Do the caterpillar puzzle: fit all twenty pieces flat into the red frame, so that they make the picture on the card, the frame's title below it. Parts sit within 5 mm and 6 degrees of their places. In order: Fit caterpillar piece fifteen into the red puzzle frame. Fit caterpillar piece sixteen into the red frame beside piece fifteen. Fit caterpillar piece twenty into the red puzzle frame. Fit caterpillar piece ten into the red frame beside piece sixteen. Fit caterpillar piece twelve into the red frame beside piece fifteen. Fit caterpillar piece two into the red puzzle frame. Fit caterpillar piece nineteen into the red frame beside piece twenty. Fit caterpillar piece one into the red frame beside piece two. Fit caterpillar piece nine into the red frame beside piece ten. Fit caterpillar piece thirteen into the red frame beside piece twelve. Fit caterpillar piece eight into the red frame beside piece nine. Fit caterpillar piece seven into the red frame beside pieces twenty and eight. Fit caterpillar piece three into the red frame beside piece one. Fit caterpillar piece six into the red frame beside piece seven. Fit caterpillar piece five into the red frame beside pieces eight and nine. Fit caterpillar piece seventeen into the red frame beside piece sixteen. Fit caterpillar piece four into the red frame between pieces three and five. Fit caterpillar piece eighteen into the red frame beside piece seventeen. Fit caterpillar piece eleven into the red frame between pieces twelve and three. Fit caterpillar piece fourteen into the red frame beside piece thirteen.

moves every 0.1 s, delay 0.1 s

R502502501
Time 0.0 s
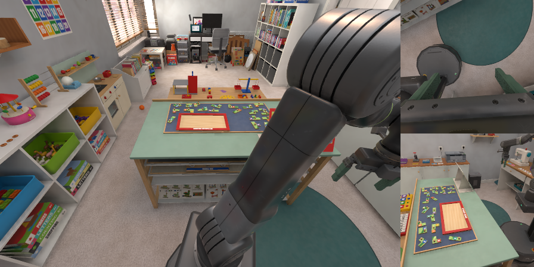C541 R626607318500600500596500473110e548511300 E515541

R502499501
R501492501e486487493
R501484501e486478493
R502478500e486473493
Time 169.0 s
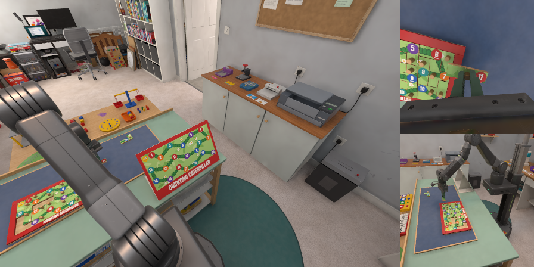C543 R355674376501600501555499583011e396550330 E462544

R456502456499500501500
R456502455
R457502455
R456502455
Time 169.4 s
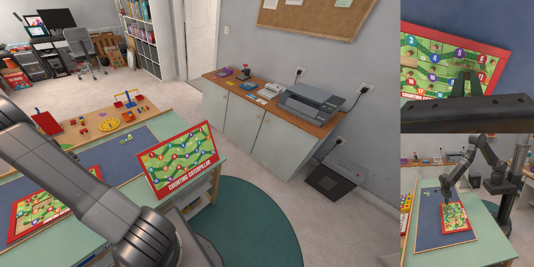C543 R336675357500600500555500583011e387552317 E462544

R456503455500501500500
R457505456
R463505462
R470506470499500501500
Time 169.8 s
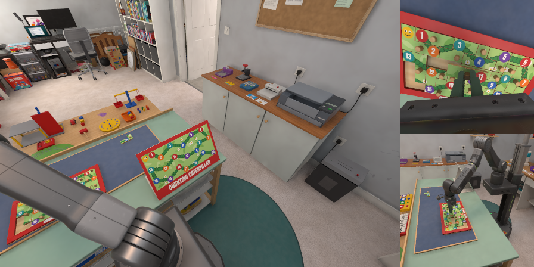C543 R316676336501600501556499583011e377558302 E462544

R479508480
R488512488
R495513495
R498514499
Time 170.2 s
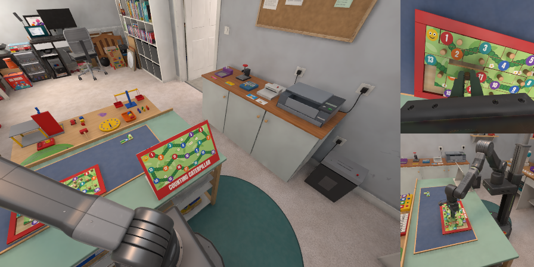C543 R310679329500600500556500583011e374562299 E462544

R500511501
R500507502
hold
hold
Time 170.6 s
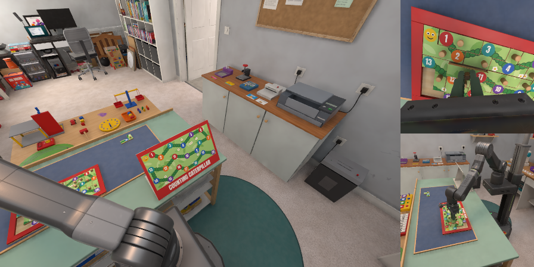C543 R309683329500600500556500583011e372564299 E462544

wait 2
R500503501
R500505501
R500507501500501500500
R500508501
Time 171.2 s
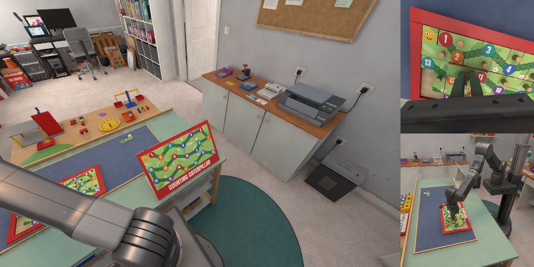C543 R309684329500600500556500583011e372565299 E462544

R500507501
R500505501
R500503501
hold
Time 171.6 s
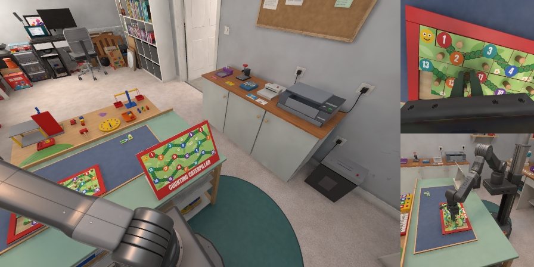C543 R309686329500600500557500582011e371566299 E462544

hold
R501502501500500500510
R501502501500500500509
hold
hold
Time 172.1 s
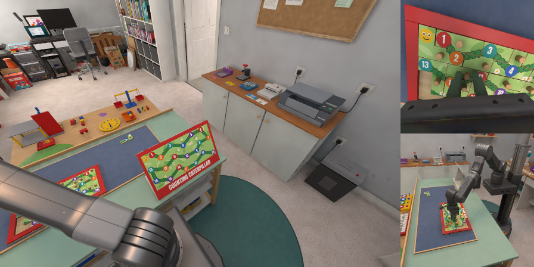C543 R309686329500600500557500582021e371567299 E462544

R500496501
R500488501
R502482505499500500506
R505482510
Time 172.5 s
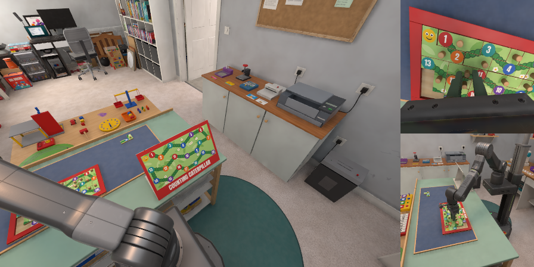C543 R310681330500600500557500582020e373563299 E462544

R511485521
R519490533500499500500
R526495544
R530497550
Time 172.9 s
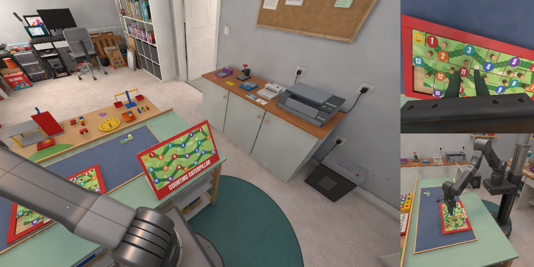C543 R316676340500600500556500583026e376560304 E462544

R532499553
R532500554
R532500554500499500500
R532500554
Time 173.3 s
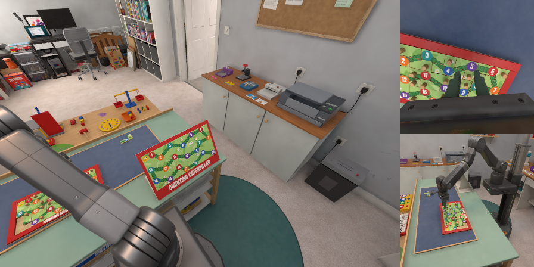C543 R329675362500600499556501583026e383558316 E462544

R532501554
R532502554
R532502554
R532502554501499499500
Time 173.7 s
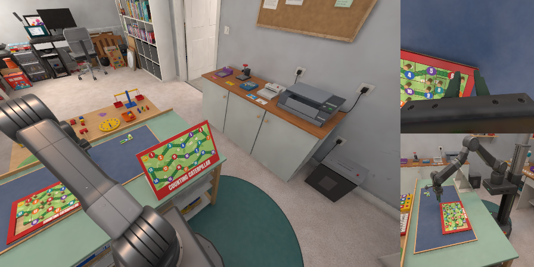C543 R343675384499600499555501583026e390559330 E462544

R532503554
R532503554500499500500
R532503554
R532503554
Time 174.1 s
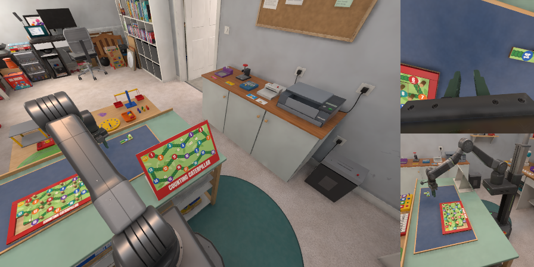C543 R358675410500600500554501584026e399566346 E462544

R532504554
R532505554
R529506550
R525507542500499500500
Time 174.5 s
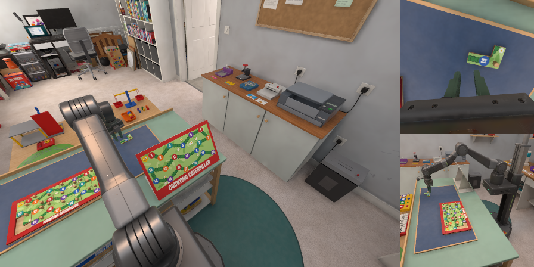C543 R370676429500600499554501584026e404573356 E462544

R519510532
R512513521
R506512512
R502507505
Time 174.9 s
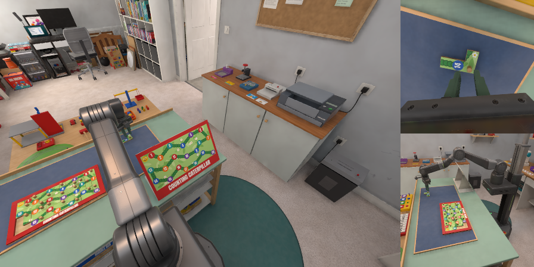C543 R377680441500600499553501585026e409584363 E462544

hold
R500502501
hold
R500505502
R500509502
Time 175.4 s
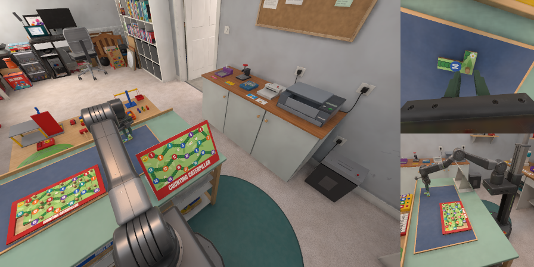C543 R378681442500600500553500585026e409586364 E462544

R500512501
R500514501
R500514501
R500511502
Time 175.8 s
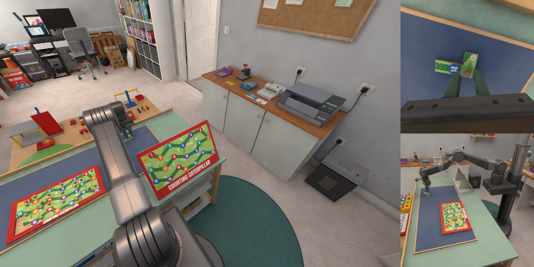C543 R378685441500600499553501585026e409589365 E462544

R500507502
hold
hold
R500502501500500500475
hold
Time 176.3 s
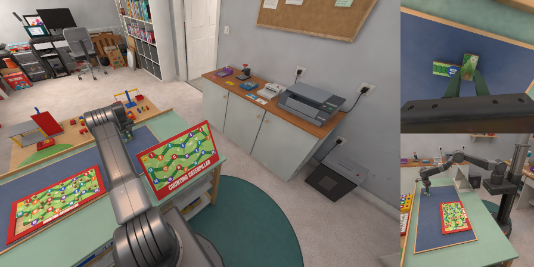C543 R378687442500600500553500585026e409590365 E462544

hold
hold
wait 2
R500493501
R500483500
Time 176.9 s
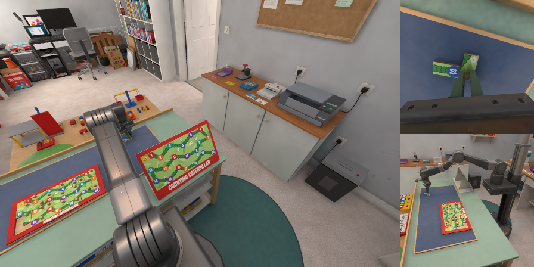C543 R378687442500600500553500585011e409590365 E462544

R497478495500502500500
R493479488500505500500
R486484475500509500500
R480490462499512500500
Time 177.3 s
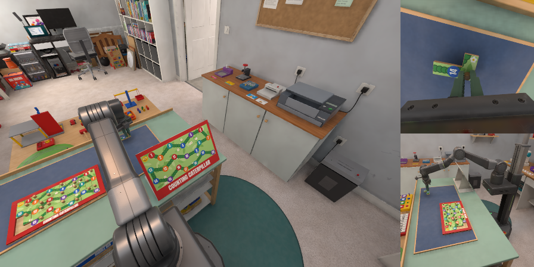C543 R376679439500600500556500583011e408582362 E462544

R475495452499515499500
R473498448500518499500
R472499446500519500500
R472500446499518501500
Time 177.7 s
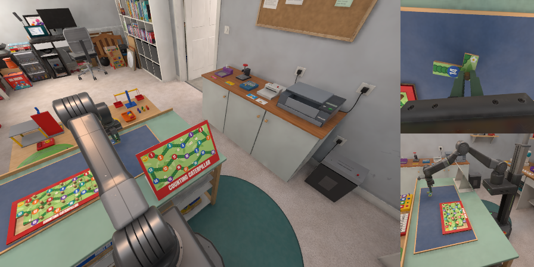C543 R366675419501600500573499568011e403568351 E462544

R472500446499518500500
R472501446499518500500
R472501446499518500500
R472501446500519500500
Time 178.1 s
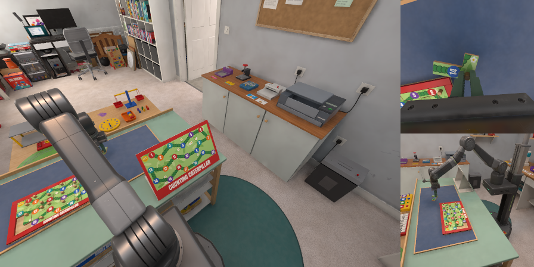C543 R354674396500600500589500546011e396559338 E462544

R472502446500519500500
R472502446499518501500
R472502446499518501500
R472501446500518500500
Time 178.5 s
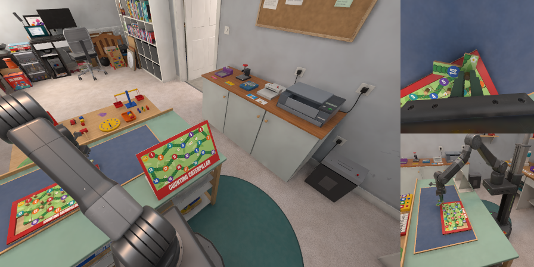C543 R342675372500600500598500520011e389554325 E462544

R472501446500518500500
R472502446499519500500
R472502446499519500500
R472502446499518500500
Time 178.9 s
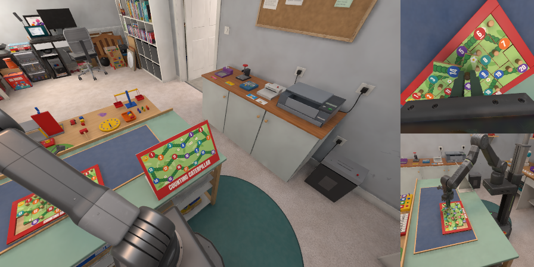C543 R330674348500600500600500492011e383553310 E462544

R472502445500518501500
R472502446500519501500
R472503446499519500500
R473504447499518500500
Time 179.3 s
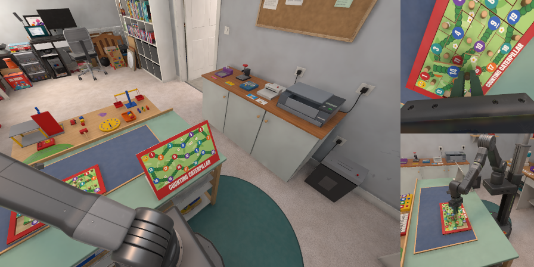C543 R317675325500600501594500465011e378554296 E462544

R476505454500515500500
R481506463500512501500
R487508475499509501500
R492510486499506500500
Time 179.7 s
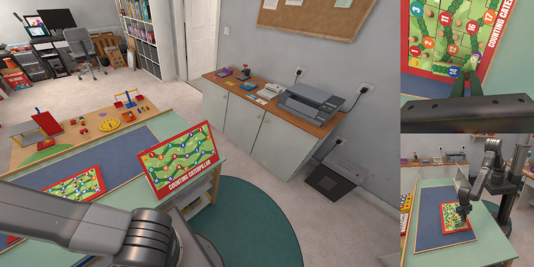C543 R307677304500600501583500445011e374558284 E462544

R496513495
R499514499
R500510501
R501507501
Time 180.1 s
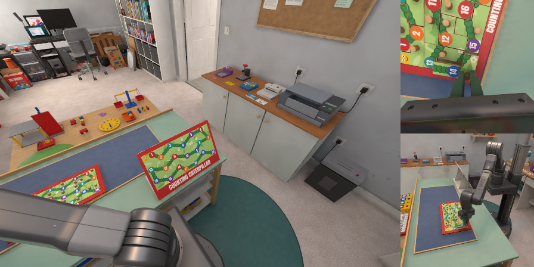C543 R305681300500600500580500440011e372562282 E462544

hold
hold
hold
hold
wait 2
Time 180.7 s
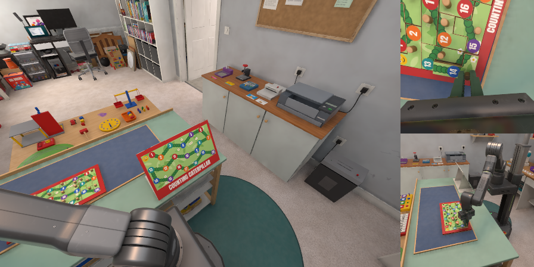C543 R305683300500600500580500440011e371562282 E462544

R500500502
hold
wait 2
R501503501
R501506501
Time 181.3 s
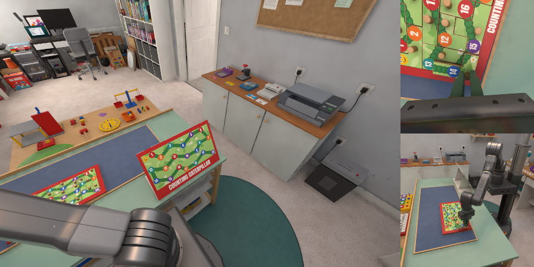C543 R305682300500600500580500440011e371562282 E462544

R500508500
R500508500
R500506501
R501505501
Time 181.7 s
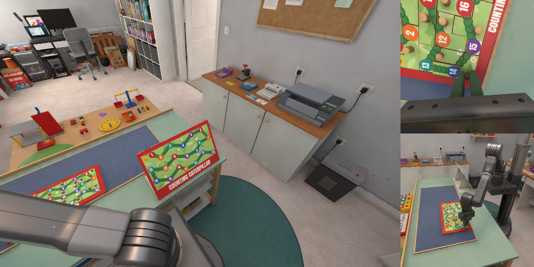C543 R305685300500600500580500440011e370564282 E462544

hold
R500502501
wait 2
R501501501500500500510
R501501501500500500509
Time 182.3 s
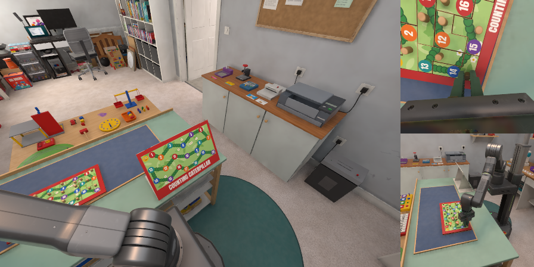C543 R305686300500600500580500440011e370565282 E462544

R500501501
hold
R500500501
R500493501
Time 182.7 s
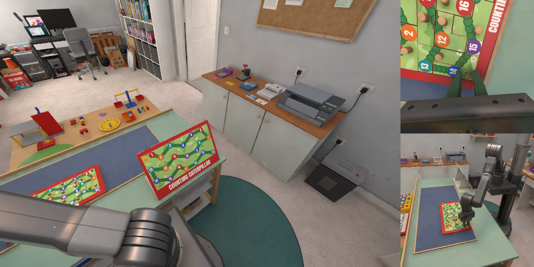C543 R305686300500600500580500440020e370564282 E462544

R501484502500500500506
R502476505
R503470510500500500540
R505462517500500500540
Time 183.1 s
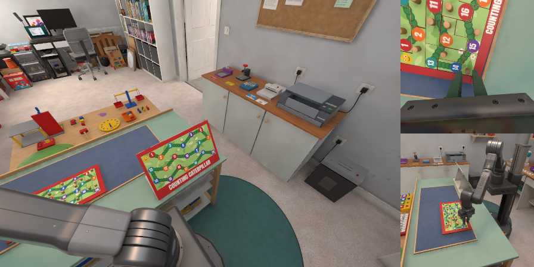C543 R305678301500600500580500441020e372560282 E462544

R507455525500500500540
R508452530500500500540
R509453533499500500540
R510456534499500500540
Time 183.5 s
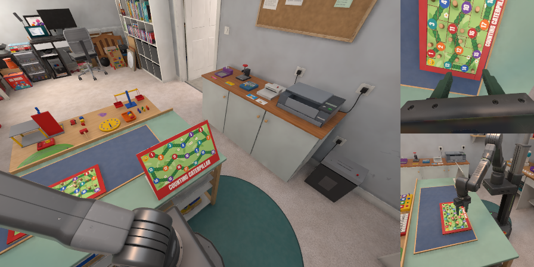C543 R308658311500600500580501441060e380549287 E462544

R510460534500500499540
R509467530501500499538
R507475524
R505484517500500500500
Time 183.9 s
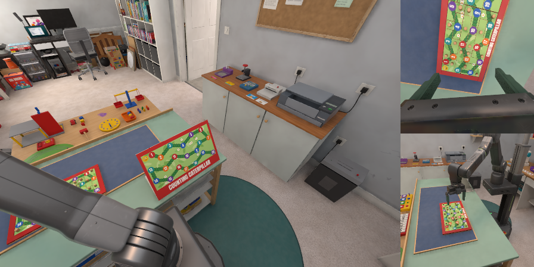C543 R312641324500600500580500440110e388541293 E462544

R503491511
R501497506
hold
hold
